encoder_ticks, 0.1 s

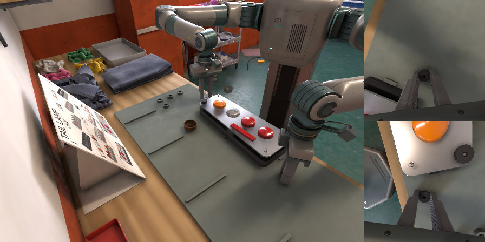R joints 97 42 -98 118 93 -85 21, 529 -184 24, 0 0 -100, 82 -58 0, 24. L joints 90 30 -87 68 -91 92 -33, 748 246 24, 0 0 -100, 95 32 0, 24. Torso joints 580. Base. Camera 1211 284 546, -58 -53 -62, -64 77 -7
3152,2523,937,3388,3108,1083,2285,24,3068,2390,1054,2819,1008,3095,1667,24,580,0,0,2048

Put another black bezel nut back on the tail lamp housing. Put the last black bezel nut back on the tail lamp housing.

3165,2524,946,3388,3125,1072,2284,0,3080,2391,1058,2820,1014,3108,1668,0,580,0,0,2048
